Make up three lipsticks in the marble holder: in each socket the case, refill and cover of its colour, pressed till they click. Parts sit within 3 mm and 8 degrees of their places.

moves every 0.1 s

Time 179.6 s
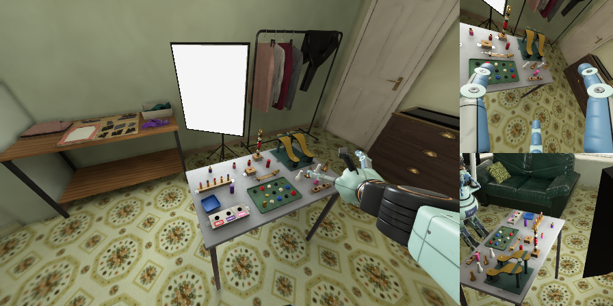C536 R581582330527549583596490474142t500418647i571541647m429541647e526517208

hold
B504499500
B514497500
B528495499
B541492499
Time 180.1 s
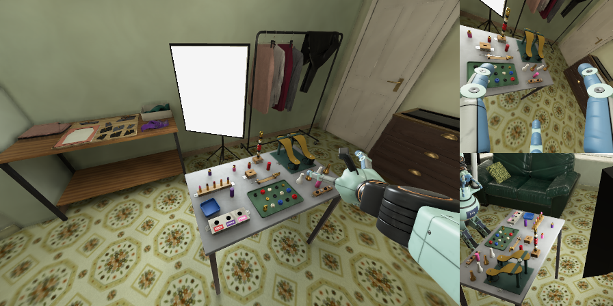C536 R580582330527549583596490474142t500418647i571541647m429541647e526517207

B551490499
B557489499
B559488499
B558489499
B553490499
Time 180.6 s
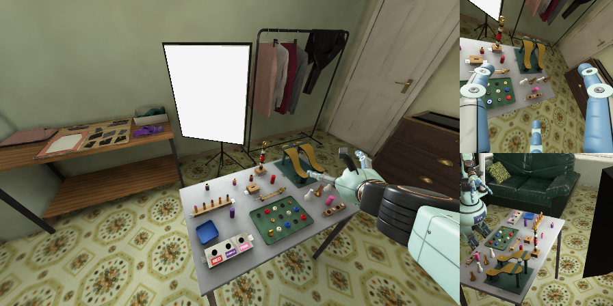C536 R580582330527550583596490474142t500418647i571541647m429541647e526517205

B544491499
B532493499
B519496499
hold
hold
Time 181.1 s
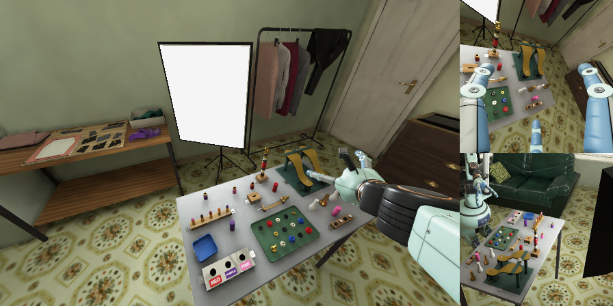C537 R581582330527550583596490474142t500418647i571541647m429541647e526517208

hold
hold
hold
hold
hold
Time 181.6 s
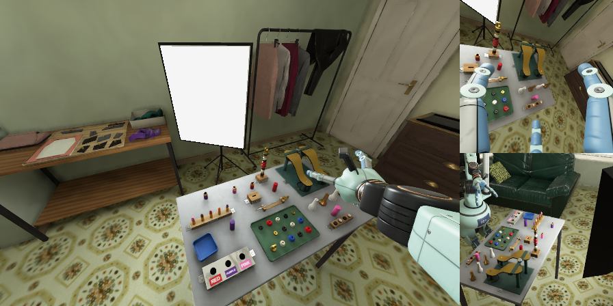C536 R581582330527549583596490474142t500418647i571541647m429541647e526517208

R497501501500498500500t500508500i493496500m507496500
R493502503499496499500t500512500i490494500m510494500
R488503506498494498500t500511500i490495500m510495500
R483504508497491497500t500508499i491495499m509495499
R478506511497488497500t500506500i491495500m509495500
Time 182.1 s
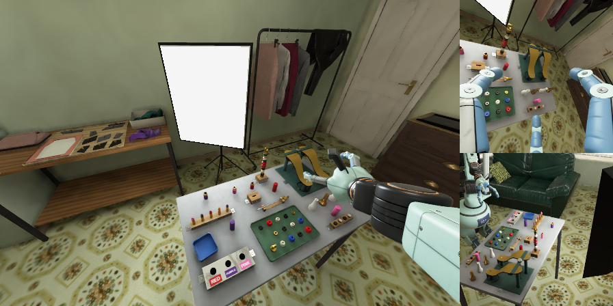C536 R574584333519551584598486486117t500433647i557533647m443533647e529516209

R474508513496486496500t500505500i491494500m509494500
R471510514495485495500t500506500i490494500m510494500
R470511514495484495500t500507500i490494500m510494500
R470511515495483495500t500508500i490494500m510494500
R470512515495483495500t500508500i490494500m510494500
